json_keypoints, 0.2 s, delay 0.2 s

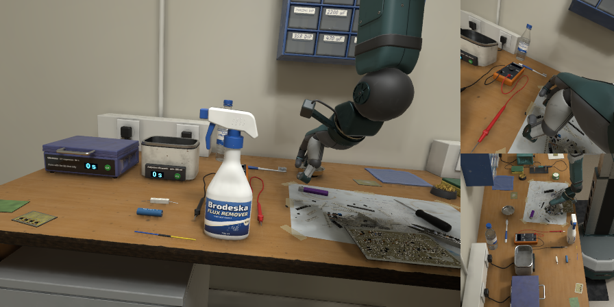R 228 -439 91, 33 -14 -93, -8 -99 12, 30, tips 16 16 107, 16 78 108, 6 43 74. Camera 351 114 259, 4 -97 -24, -100 -6 7
{"arm": {"points": [188.5, -421.7, 203.0, 230.4, -414.3, 88.0, 226.3, -463.8, 94.2], "thumb": [15.8, 15.7, 107.1], "index": [16.0, 78.1, 107.8], "middle": [6.1, 43.5, 74.0]}}

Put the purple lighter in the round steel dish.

{"arm": {"points": [143.7, -510.5, 203.6, 187.2, -500.1, 89.5, 175.8, -548.7, 91.7], "thumb": [15.6, 15.7, 106.6], "index": [15.4, 77.9, 107.3], "middle": [6.1, 43.6, 74.0]}}
